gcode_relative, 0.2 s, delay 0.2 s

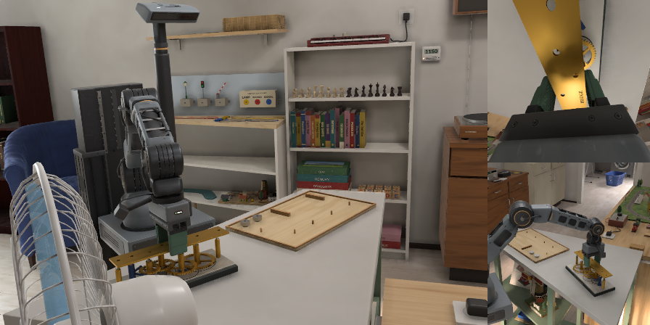R 576 -141 94, -1 1 -100, -100 1 1, 50. Base. Camera 1493 -548 512, -81 53 -24, 56 83 -5

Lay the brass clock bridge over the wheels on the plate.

G91 G1 X0.0 Y0.1 Z-6.8 A0.0 B0.0 C0.0 S39.9
